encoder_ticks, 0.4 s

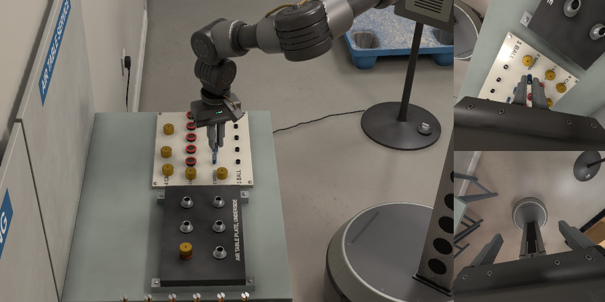R joints 122 10 -84 137 -73 29 -137, 310 -65 1236, 0 0 -100, 0 -100 0, 110. L joints 79 87 -103 92 -67 -1 -117, 333 646 960, 0 0 -100, 52 85 0, 10. Torso joints 869. Camera -546 1775 2088, 47 -62 -63, -80 -60 1
3436,2161,1090,3604,1221,2379,490,110,2949,3037,881,3094,1289,2034,719,10,869

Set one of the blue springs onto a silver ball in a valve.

3436,2161,1090,3603,1220,2379,489,110,2910,3115,879,2977,1326,2101,538,9,869
